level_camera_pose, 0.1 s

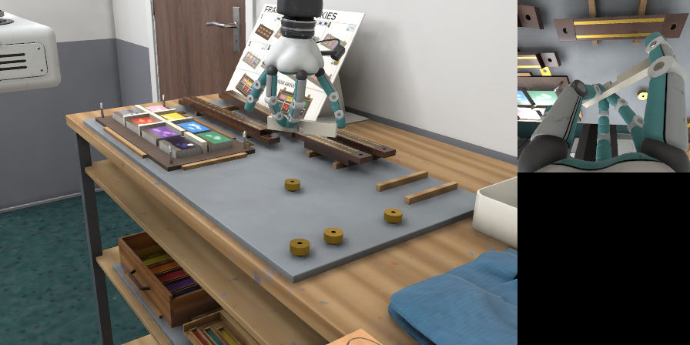R 56 262 970, -7 100 3, -38 0 -92, 7, tips 0 -13 146, 90 -30 145, 7 9 147, -7 9 147, -92 -30 144. Base. Camera 369, 0 36 93, 100 0 0
R514566493493600503462500408007t500500500i500500500m500500500r500500500l500500500 B500500500

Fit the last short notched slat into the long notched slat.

R500565499491600501486499401000t500512492m493489493r506491493l502501501
